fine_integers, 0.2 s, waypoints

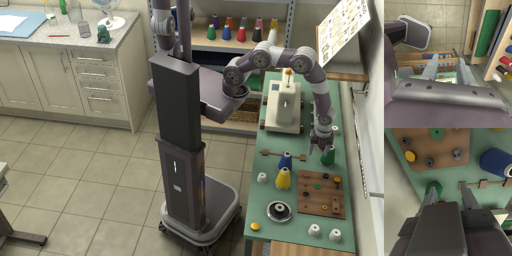R 118 -597 121, 3 0 -100, -43 90 -1, 57. L 295 249 425, 14 4 -99, 97 21 14, 44. Base. Camera -1203 -873 1418, 59 45 -67, 57 -82 -4
11764,-59731,12129,-6894,30397,-77,5732,29522,24864,42523,19125,23800,1757,4386,0,0,0

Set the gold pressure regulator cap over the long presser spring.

10387,-63890,9327,-6673,30616,-268,5732,29505,24873,42518,19131,23811,1784,4386,-20,-8,0
